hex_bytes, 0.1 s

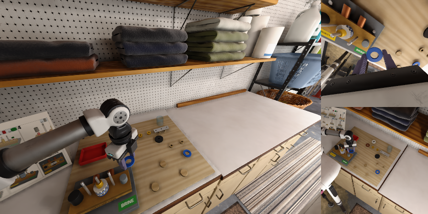R -126 391 254, 1 100 1, 37 -1 93, 45. Base. Camera 557, 0 51 86, 100 0 0

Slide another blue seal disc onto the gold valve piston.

8C87107B4800800800B89800800800
